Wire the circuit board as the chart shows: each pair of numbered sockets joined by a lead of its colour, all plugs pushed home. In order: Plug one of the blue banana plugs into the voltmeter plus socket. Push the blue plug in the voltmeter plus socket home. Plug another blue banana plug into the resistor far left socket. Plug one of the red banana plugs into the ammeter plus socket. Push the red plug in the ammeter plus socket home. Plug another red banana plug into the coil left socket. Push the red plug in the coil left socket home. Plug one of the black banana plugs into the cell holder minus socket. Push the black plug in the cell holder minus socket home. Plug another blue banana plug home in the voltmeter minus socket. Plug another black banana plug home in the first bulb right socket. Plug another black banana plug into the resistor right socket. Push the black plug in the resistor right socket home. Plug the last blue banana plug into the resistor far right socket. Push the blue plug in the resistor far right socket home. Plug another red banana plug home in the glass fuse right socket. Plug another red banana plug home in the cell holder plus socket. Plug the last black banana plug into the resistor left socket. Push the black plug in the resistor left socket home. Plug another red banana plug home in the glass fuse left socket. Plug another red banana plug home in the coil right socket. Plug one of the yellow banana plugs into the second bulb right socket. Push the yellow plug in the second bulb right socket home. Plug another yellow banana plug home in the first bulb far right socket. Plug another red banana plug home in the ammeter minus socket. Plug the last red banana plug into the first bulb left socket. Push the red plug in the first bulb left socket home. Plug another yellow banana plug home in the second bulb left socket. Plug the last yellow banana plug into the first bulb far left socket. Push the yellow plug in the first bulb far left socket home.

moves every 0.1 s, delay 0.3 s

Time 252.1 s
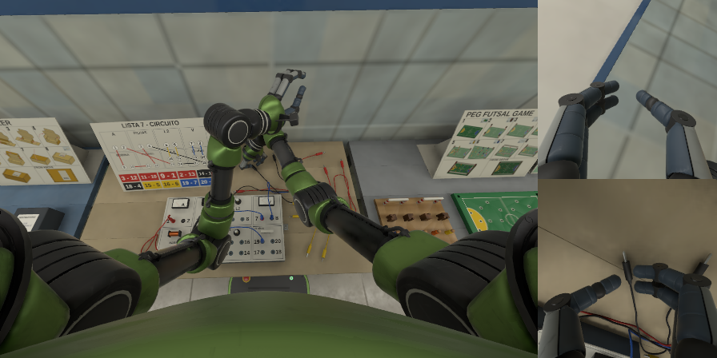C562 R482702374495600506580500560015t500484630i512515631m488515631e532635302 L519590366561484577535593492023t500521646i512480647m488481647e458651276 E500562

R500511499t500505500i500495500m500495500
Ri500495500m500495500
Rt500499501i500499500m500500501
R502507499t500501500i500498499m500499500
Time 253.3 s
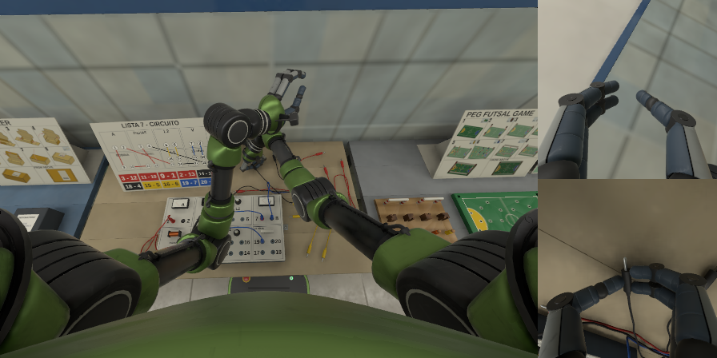C562 R482704373496600504578501562007t500488628i512511630m488511630e531634303 L519590366561484577535593492023t500521646i512480647m488481647e458651276 E500562

R540471470486529496500
R542474469486530495500
R537477472488527496500
R531482477490522496500
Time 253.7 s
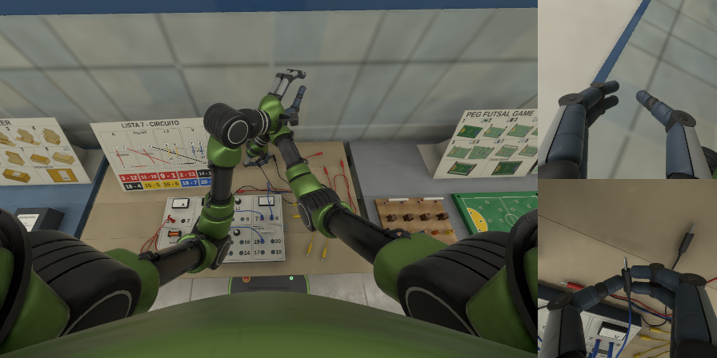C562 R489691368499600496588503547007t500488628i512512630m488511630e536639298 L519590366561484577535593492023t500521646i512480647m488481647e458651276 E500562

R520489484493515497500
R511494491
R505498496498504499500
hold
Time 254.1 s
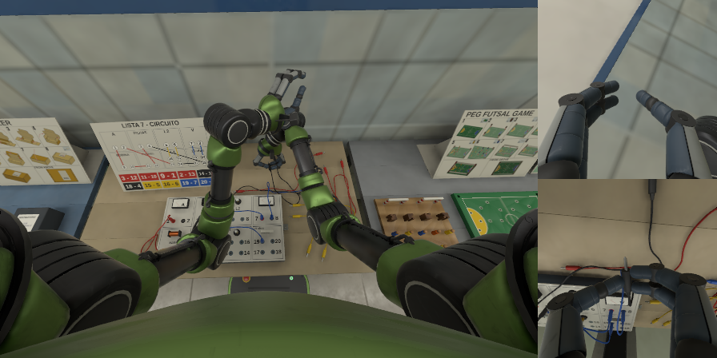C562 R501683359500599483598503517007t500488628i512512630m488511630e542645290 L519590366561484577535593492023t500521646i512480647m488481647e458651276 E500562

hold
hold
R500500499 L500500499
R500496499e500495501 L500496499e501495501
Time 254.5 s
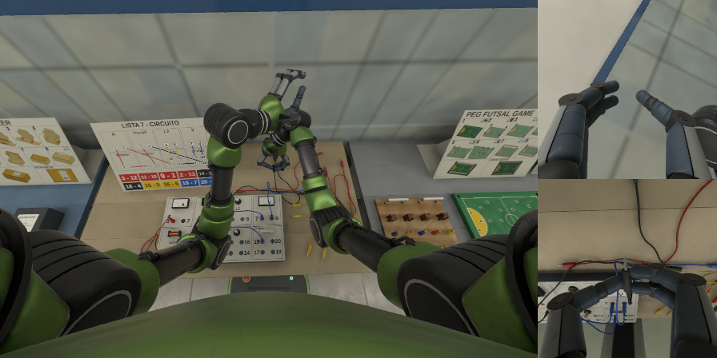C562 R504682357500598480599502510007t500488628i512512630m488511630e544646289 L519590366561484577535593492023t500521646i512480647m488481647e458651276 E500562

R500488499e500487501 L500488499e501487501
R500478499e500479501 L500478498e501479502
R500470499e500474502 L500470498e502473504
R500468499e500472502 L500468498e502471505
R500470499e500472502 L500470499e502471504
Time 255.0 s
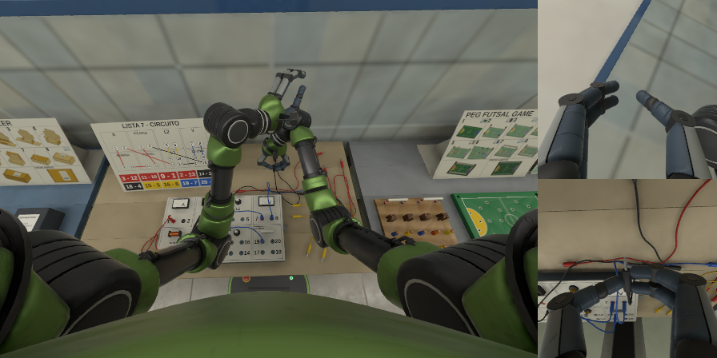C562 R504681357500598479600502510007t500488628i512512630m488511630e544646289 L519590366561484577535593492023t500521646i512480647m488481647e458651276 E500562

R500473499e500472501 L500473499e501472501
R500474499e500472501 L500474499e500472500
R499477499e500472500 L500476499e499473497
R500483499e500476499 L500483498e498478495
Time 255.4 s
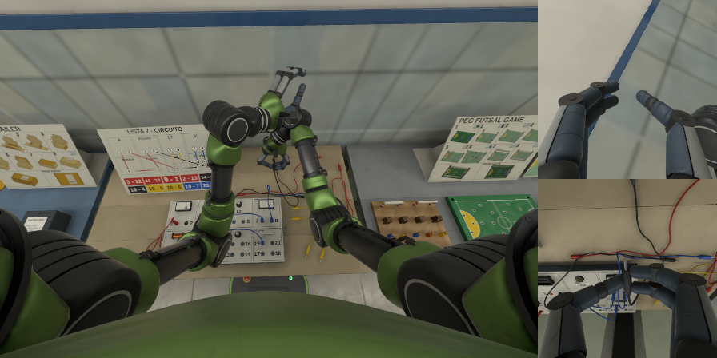C562 R504680357500598479600502510007t500488628i512512630m488511630e544646289 L519588366561484577535593492023t500521646i512480647m488481647e458651278 E500562

hold
R500497499
L500500499
Rt500505497i500497499m500495498
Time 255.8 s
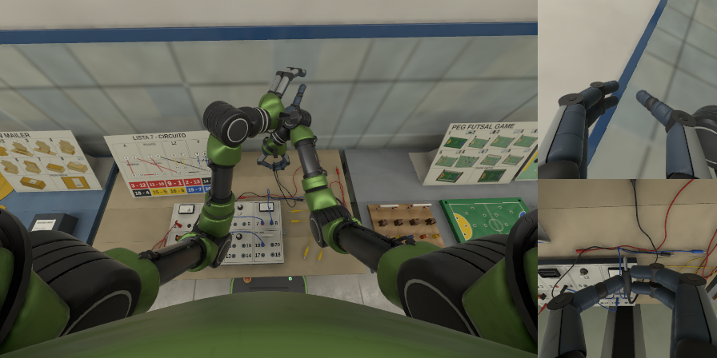C562 R504681357500598479599502510007t500488628i512512630m488511630e544646289 L519589366561484577535593492023t500521646i512480647m488481647e458651277 E500562

hold
hold
R506499502500502500500 L499508495498499499500
R513497506501506499500 L497517490496497497500
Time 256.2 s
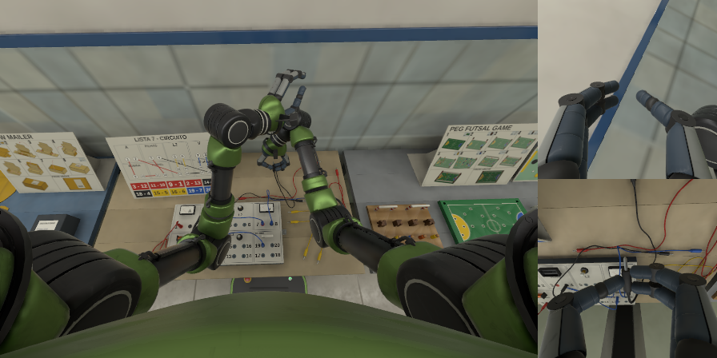C562 R504682357500598479600502510007t500488628i512512630m488511630e544646289 L519590366561484577535593492023t500521646i512480647m488481647e458651276 E500562

R526494512501511497500 L495534483492494493500
R537491516502516495500 L493547476488492490500
R548490520502521493500 L491560470485490488500
R552491519501524492500 L490567466483489488500
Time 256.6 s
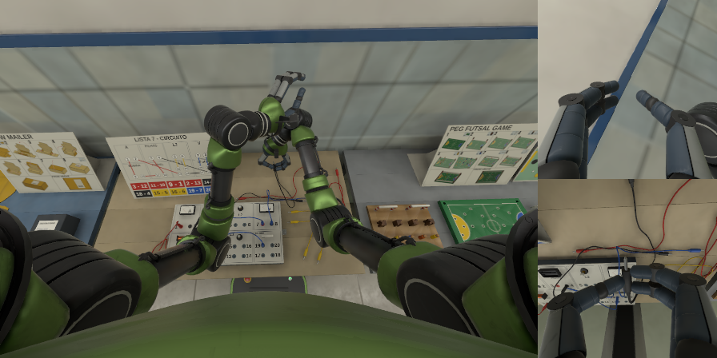C562 R506681358500598479600502508006t500488628i512512631m488511630e544646289 L518592365560485578536593490023t500521646i512480647m488481647e457652274 E500562

R548496512500526490500 L490571466482489489500
R539503501498526488500 L489572466482489490500
R520512486496522487500 L489573467482490491500
R502520472495517487500 L489573468482490492500
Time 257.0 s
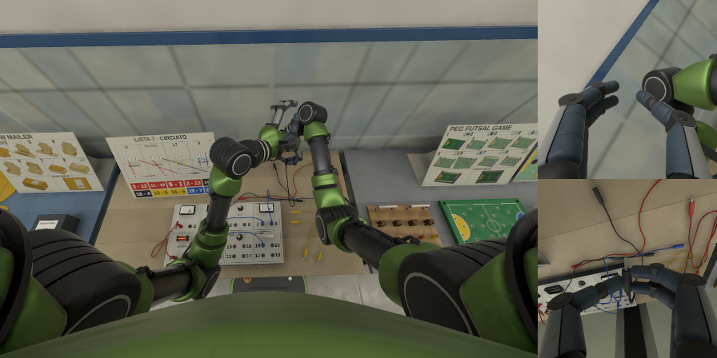C562 R519678364502598481599496487006t500488628i512512631m488511630e548646290 L516609357550490586548585481023t500521646i512480647m488481647e449657255 E500562

R484525462494511489500 L490574469483491493500
R473528457494505490500 L490574470483491494500
R468527457494501492500 L491574470484491495500
R469525460494499493500 L491574471485492496500
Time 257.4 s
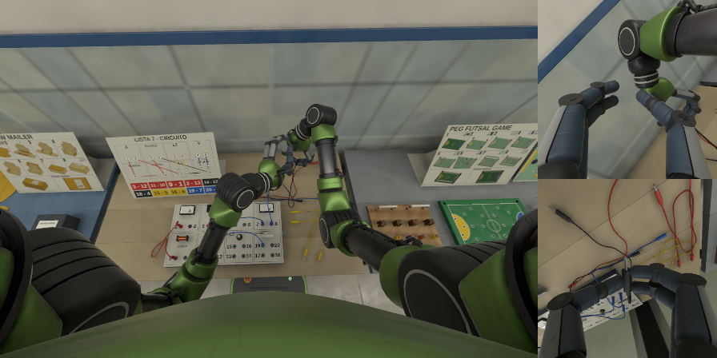C562 R528681362509597476591482462006t500488628i512512631m488511630e550648287 L512633347539504592560575471023t500521646i512480647m488481647e438656236 E500562

R474520468495498495500 L491575472485492497500
R482514477497498496500 L491575473486493498500
R489508487 L493570478487493498500
L496562484489494499500
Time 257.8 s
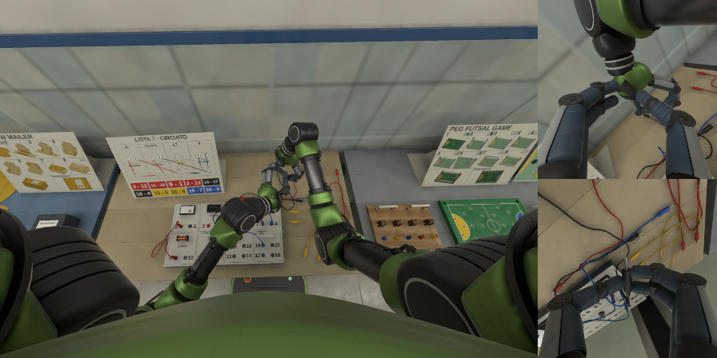C562 R520689349518593469587470460006t500488628i512512631m488511630e547652278 L509657338530519594568565465023t500521646i512480647m488481647e429654225 E500562

R499502497499500500500 L500547493492496499500
L503533501495497500500
L504518504
L503509504
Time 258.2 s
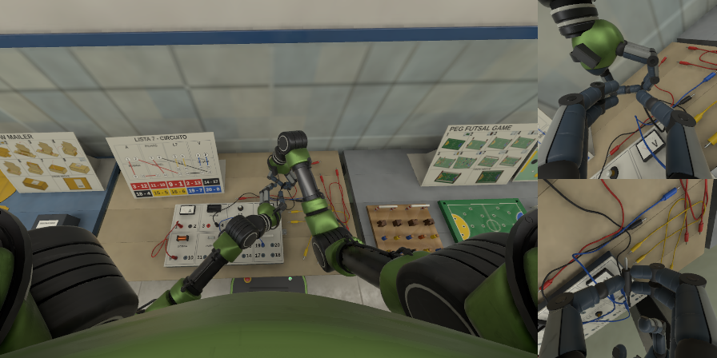C562 R515693343522592467586466463006t500488628i512512631m488511630e546652275 L506680331523532592573557462023t500521646i512480647m488481647e423652222 E500562

hold
L501501500
hold
hold
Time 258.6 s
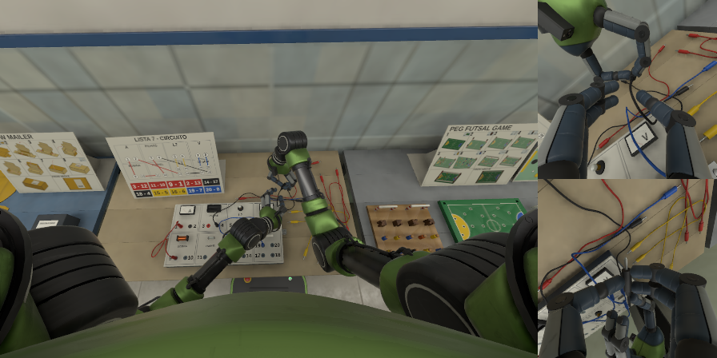C562 R515693342522592466586466463006t500488628i512512631m488511630e545652275 L507689331521535591574556462023t500521646i512480647m488481647e424652224 E500562

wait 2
Rt500505498i500496499m500495497 L502502503500501499500
L505503507501501499500
L508505513
L511506516501501499500t500495500i500504500m500504500
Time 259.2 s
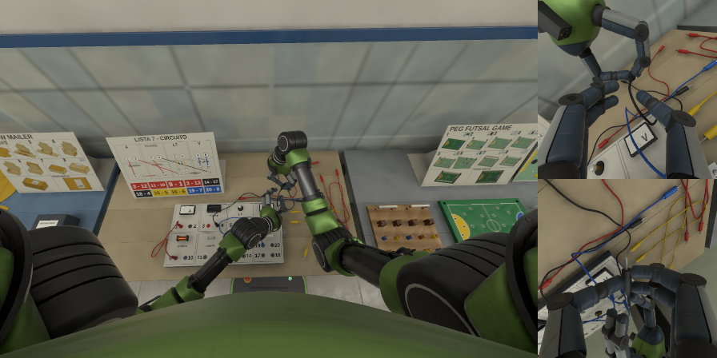C562 R515693342522592466586466463006t500488628i512512631m488511630e546652275 L507689331521536591574556461023t500521646i512480647m488481647e424652224 E500562

L511506516501500499500t500494500i500505500m500505500
L509505514t500494500i500505500m500505500
L506504509t500495500i500505500m500505500
Lt500497498i500502499m500502499
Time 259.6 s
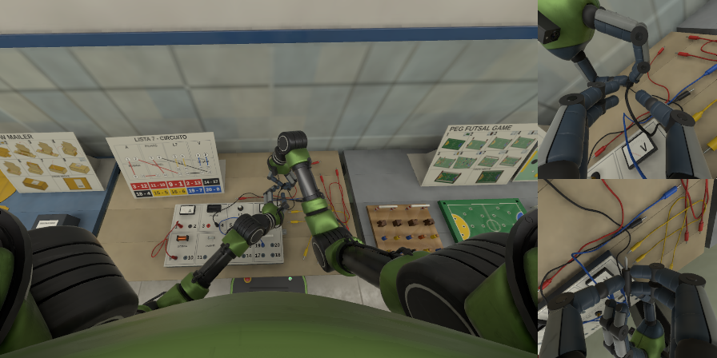C562 R515693343522592466586466463006t500488628i512512631m488511630e546652275 L510690335522535591574555461022t500520646i512481647m488481647e427654227 E500562

Lt500488495i500509497m500509497
Lt500497499i500503499m500502499
Lt500490497i500508498m500507498
Rt500504498i500497498m500496498 Lt500485493i500515494m500510496
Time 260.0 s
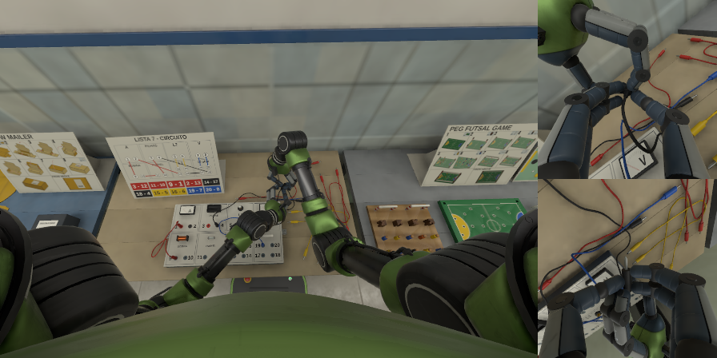C562 R515693343522592466586466463006t500488628i512512631m488511630e545652275 L512691339522534591574555462009t500513645i512486646m488487646e430655229 E500562

Rt500501499i500499499m500499499 Lt500477486i500522490m500516492
Rt500499500i500501500m500501500 Lt500477485i500524488m500514492
Rt500498500i500503501m500503501 Lt500478487i500526487m500511494
Rt500497500i500504501m500504501 Lt500480488
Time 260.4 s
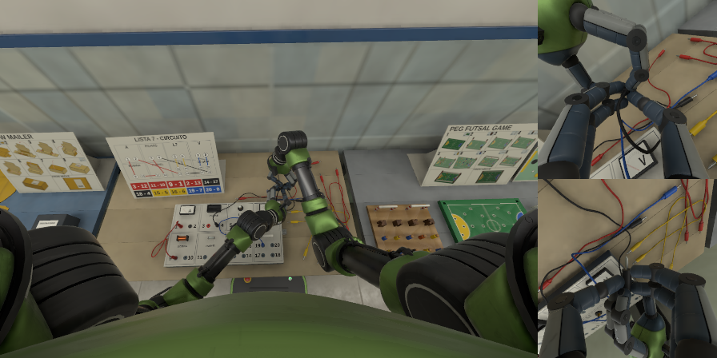C562 R515693343521592466586466463006t500488629i512512631m488510629e545652275 L512691339522534591574555462000t500507643i512487646m488497643e430655229 E500562

Rt500496500i500505500m500505501
Rt500494500i500506499m500506501 Lm500509496
Ri500504499
Rt500498500
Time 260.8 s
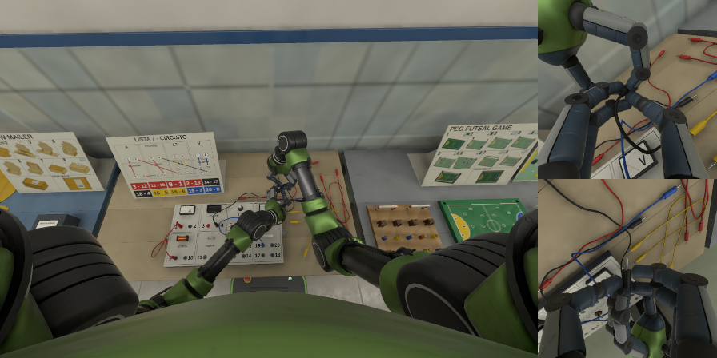C562 R515693342522592466586466463012t500485629i512515632m488513629e545652275 L512691339522534591574555462000t500506642i512486646m488500641e430655230 E500562

hold
Rm500501500
R499499501 L500500498
R499495503 L499500497
R498489506502499500500 L497499494
R498484510504496500500t500503501i500496500m500497500 L495499492
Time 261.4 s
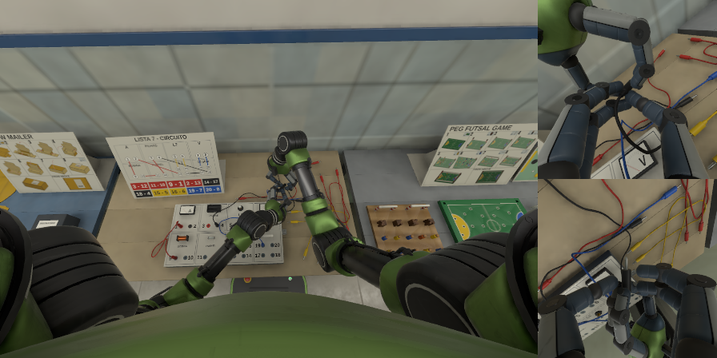C562 R515693342522592466586466463022t500480629i512519631m488518630e545652275 L512691339522534591574555462000t500506642i512486646m488501641e430655230 E500562

R499481512509490500500t500501499i500498499m500499499 L495499491t500481489i500527486
R500481512515483500500t500502500i500497500m500497500 L496499492
R502484510521474499500t500502499i500499499m500499499 L498498492499500499500
R503487509526468498500t500504498i500497499m500497499 L501497490496500498500
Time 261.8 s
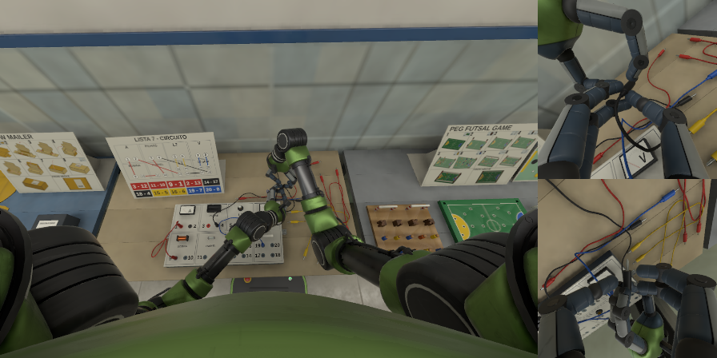C562 R514690344522592468587466463021t500481629i512519631m488519630e545652276 L511691337522534591574555462000t500506642i512486646m488501641e429654228 E500562

R504489509529464496500t500501500i500499500m500499500 L505492478488498496500
R505490509529462494500t500502500i500498500m500498500 L508486464479496495500
R506491509528461492500t500499501i500500501m500500501 L508481448468492495500
R506491509527460489500t500499501 L503480438461489496500
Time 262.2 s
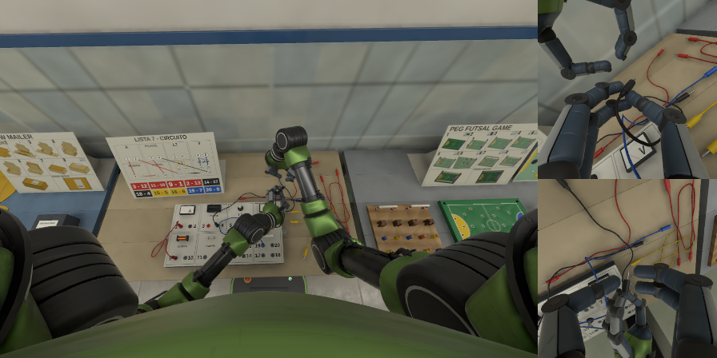C562 R515684349527596493594472480015t500484628i512516630m488516630e545653272 L510690335522535591575554461000t500506642i512487646m488501641e428654227 E500562

R507492510526460487500 L492484432457484499500
R507493509525460485500i500501500 L479489432457481503500
R507495509524460483500 L465497435459477508500
R507496508522461482500 L454503440461474513500
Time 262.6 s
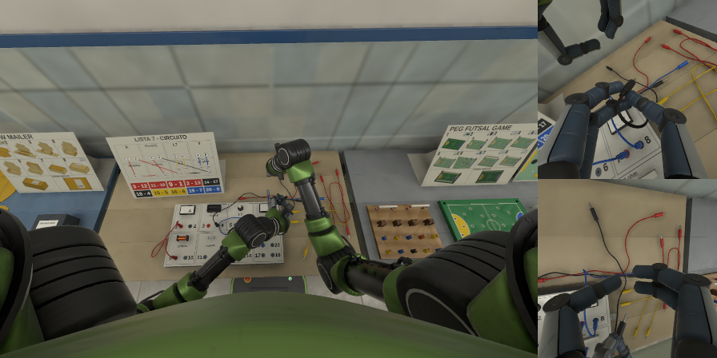C562 R517681353528589536593466511014t500484629i512515631m488515630e549656261 L513685321519559578580536453000t500506642i512487646m488501641e424653228 E500562

R507498508521461480500 L446509445463471517500t500481490i500528485
R508499507520461478500 L442512450465470519500
R508501506519461477500 L443516456468469520500t500478487i500524489
R508503505518461475500 L447519462472471520500
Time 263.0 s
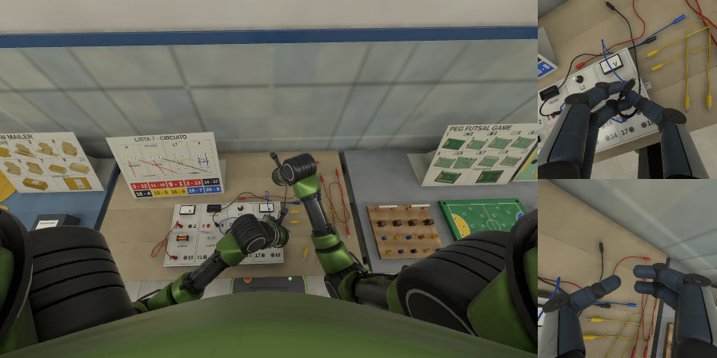C562 R519678357518570569574444537015t500483629i512516631m488515630e554657250 L503684299500589546589520460000t500506642i512487646m488501641e422653228 E500562

R509506503516461474500 L458526471478476517500
R509507502515461473500 L469531480484482513500
R509510500514462472500 L482532489491490508500
R509511499513462471500 L491528495
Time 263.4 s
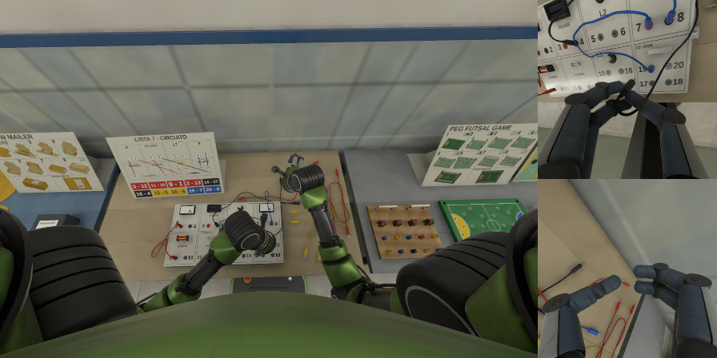C562 R521677360499551586538420547015t500483629i512516631m488515630e557657242 L484689283472596507594528482000t500505642i512486647m488501641e423652225 E500562

R508514497511462471500 L497520498
R508515496510462470500
R508517494509463469500
R508519493508463469500 L500503500500500500500
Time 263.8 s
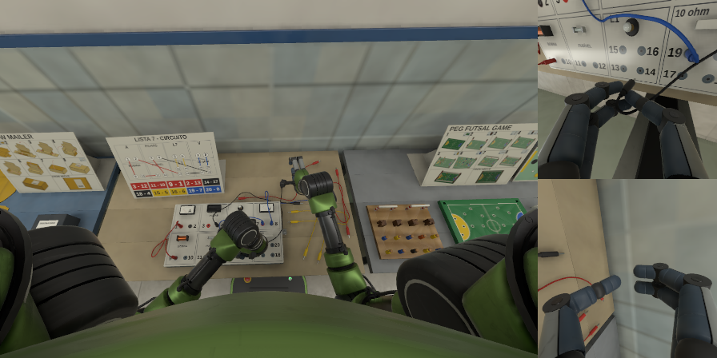C562 R523680361474540588491409539015t500483629i512516631m488515630e558657237 L476698278462592488592537492000t500505642i512486647m488501642e423652223 E500562

R508520492506463469500
R508521491505463468500
R507522490504463468500
R507523489503462468500
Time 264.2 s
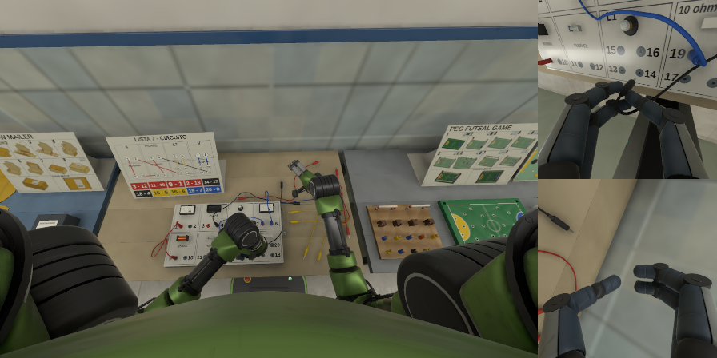C562 R525685359453544577449416516015t500483629i512516631m488515630e557657235 L476700278462592488592538492000t500505642i512486647m488501642e423652223 E500562

R506524489502462469500
R506524488501462469500
R505525488501462469500
R505525487500462469500
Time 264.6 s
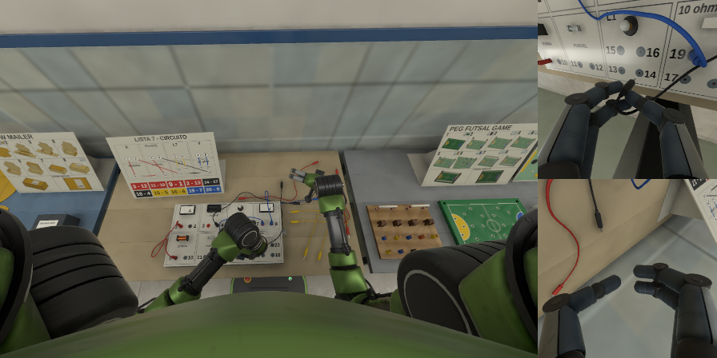C562 R528692356443559557422439484015t500483629i512516631m488515630e556657236 L476701278462592488592538492000t500505642i512486647m488501642e423652223 E500562

R504526487500462469500
R504526486499462469500
R504526487498461470500
R503526486497461470500
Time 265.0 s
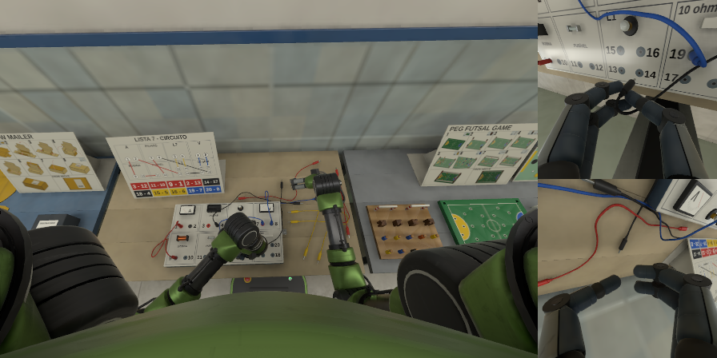C562 R529700352447578533420468449015t500483629i512516631m488515630e556657239 L476701278462592488592538492000t500505642i512486647m488501642e423652223 E500562

R503525486497461470500
R502525486497462471500
R502522488497467475500
R502518490497473480500
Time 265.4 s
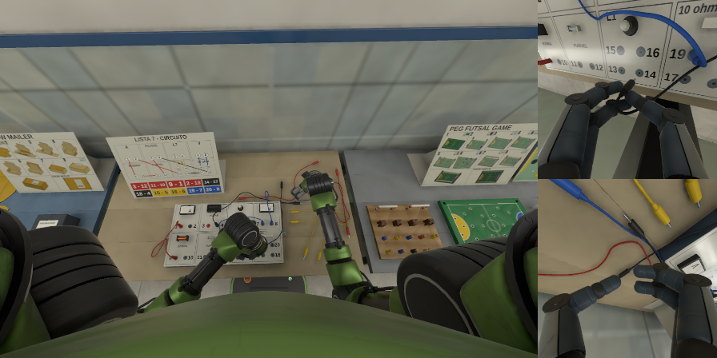C562 R531709347467594513443491418015t500483629i512516631m488515630e556657241 L476701278462592488592538492000t500505642i512486647m488501642e423652223 E500562

R501512493498482487500
R501507496499490493500
R500504498500496497500
R500502499
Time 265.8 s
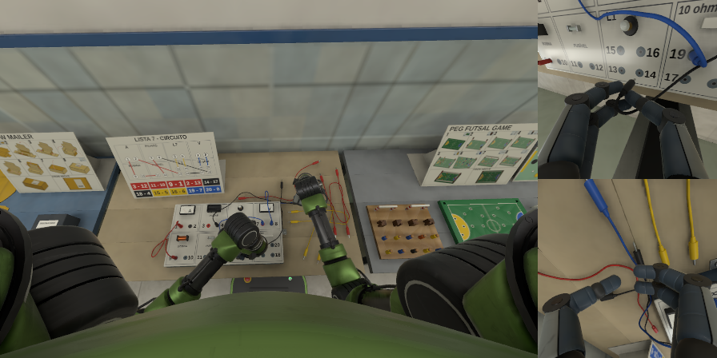C562 R532716342494600501477500403015t500483629i512516631m488515630e556657242 L476701278462592488592538492000t500505642i512486647m488501642e423652223 E500562

hold
hold
R503503497498499500500 L501503499
R507505493496497501500 L501507499501500501500
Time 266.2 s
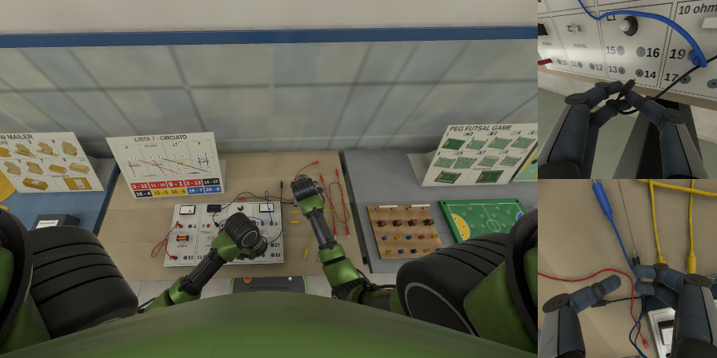C562 R533718342500600500486500401015t500483629i512516631m488515630e557657242 L476701278462592488592538492000t500505642i512486647m488501642e423652223 E500562

R514509488492495501500 L501512499501500502500
R519513484489493501500 L501516499501500502500
R519517484489493501500 L501517499501500502500
R516520486491494501500 L501516499
R510520491494496501500 L501515499
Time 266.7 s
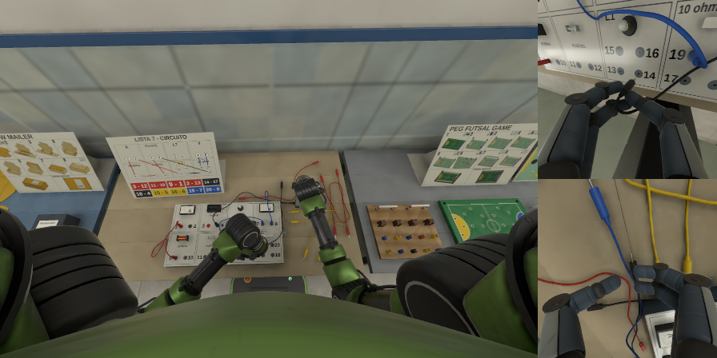C562 R535719340500600497488497401015t500483629i512516631m488515630e557657242 L476702277461591488592538492000t500505642i512486647m488501642e423652223 E500562

R505519495 L500514499
R500514499 L501514500
R497510501 L501514500
R495506504 L502514500
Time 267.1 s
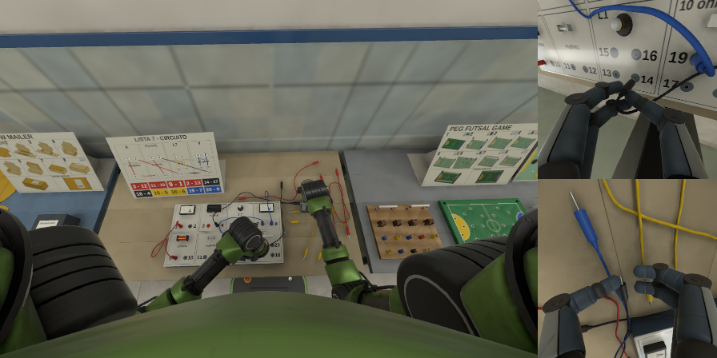C562 R540724335499599486495486401015t500483629i512516631m488515630e556657241 L476707277459591489591540493000t500505642i512486647m488501642e422652224 E500562

R492505505 L501512500
R490504505t500497502 L500511500
R488503505t500496503 L499510500
R486503503t500495504 L499510499t500483490i500529487m500511494
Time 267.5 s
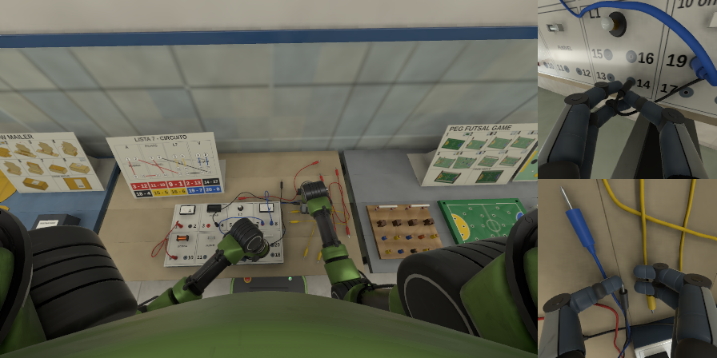C562 R540728335499599485496485401013t500485628i512516631m488515630e556657243 L477711278459591489591540493000t500503641i512485647m488500642e422652225 E500562

R485503501 L498510499
R485504500t500494505 L499508498
R488506499t500500503i500496500m500496500 L499505498i500528487
R491508499t500502502i500495500m500495500 L499502498t500491496i500522491m500504498
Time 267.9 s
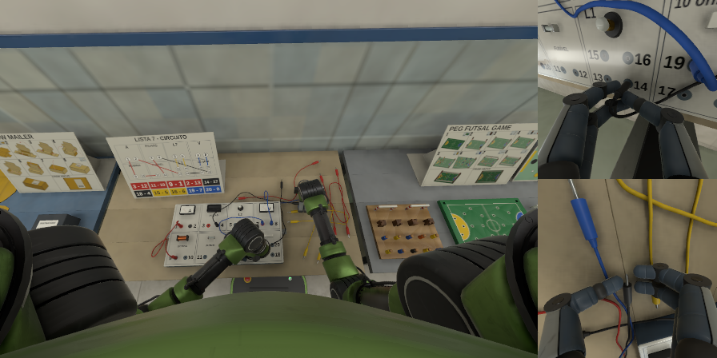C562 R536728337499599485496485401012t500486627i512516631m488515630e555657245 L477713278459591490591540493000t500501640i512483648m488499642e422652225 E500562

R494509499t500503502i500495500 L498500499t500506502i500510496m500493502
R496509498t500497502i500498500m500501500 L498499499t500517505i500501498m500485504
Rt500499501i500498498m500498499 L498498499t500518505i500500498m500485504
R498505497t500501500i500496497m500495498 Lt500516504
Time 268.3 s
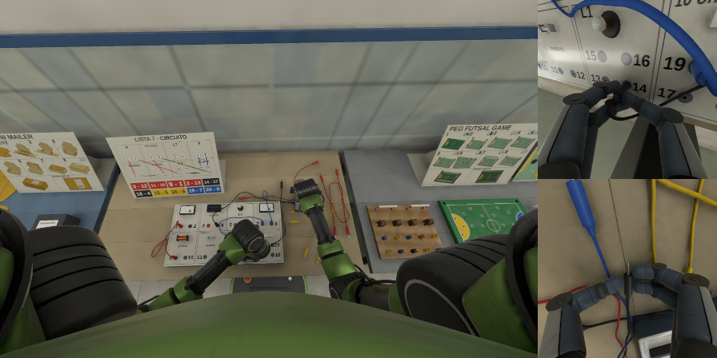C562 R533728337499599485496485401007t500489627i512513631m488513630e555657246 L477713278459591490591540493000t500501640i512483648m488499642e422652225 E500562

R499500498t500503500i500494498m500494498 L499497500t500507502
R499490498 L499496500t500503501
R499478498 L500493500t500500501
R500468499t500503499i500496498 L500486499t500498500
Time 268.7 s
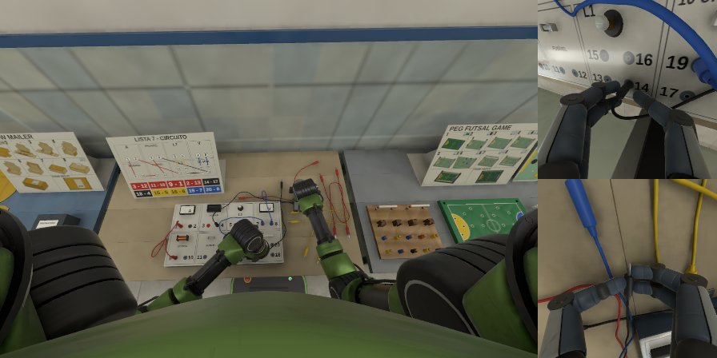C562 R532728338499599485496485401005t500490626i512512630m488513630e555657247 L477713278459591489591540493018t500518645i512482646m488484646e422652224 E500562

R500466499t500502499i500497498m500497498 L500480499
R500474500 L499479499
R500484500 L499483500
R500493500t500503499m500497499 L499490500
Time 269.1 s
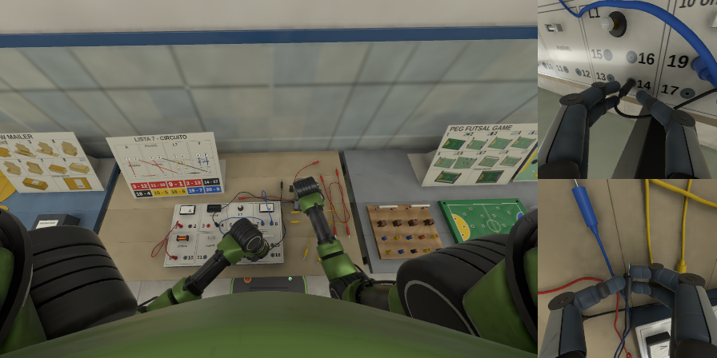C562 R532723337499599485496485401005t500489628i512511630m488511630e555657245 L477710277459591489591540493021t500520646i512482646m488483646e422652224 E500562

L500495500
hold
hold
hold
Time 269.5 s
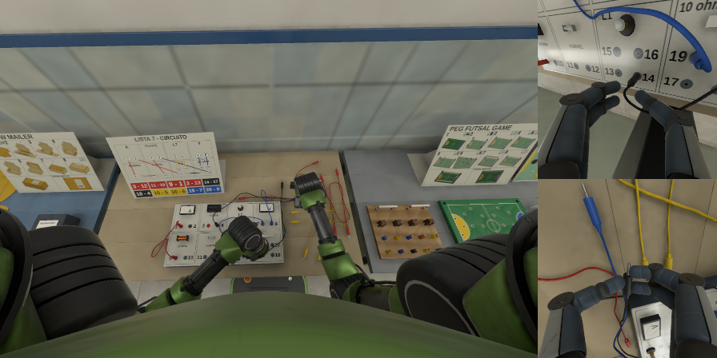C562 R532716337499599485496485401005t500489628i512511630m488511630e556657245 L476704277459591489591540493020t500519646i512482646m488483646e422652224 E500562

hold
hold
hold
L500502500
